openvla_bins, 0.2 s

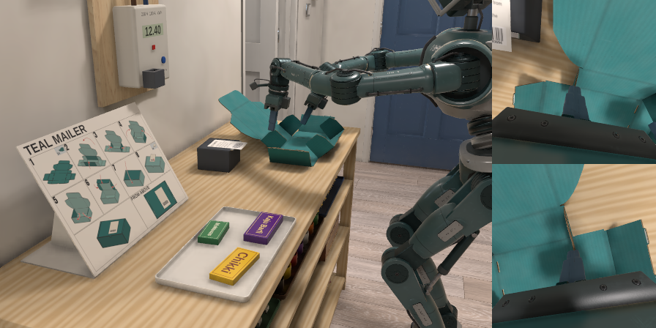R 225 -166 1895, -38 82 44, 34 -31 89, 0. L 89 -129 1700, -14 91 39, 34 -33 88, 0. Base. Camera 556, 0 -94 -34

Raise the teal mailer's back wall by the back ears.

137 126 125 131 126 136 1 138 130 125 128 128 128 1 128 128 128
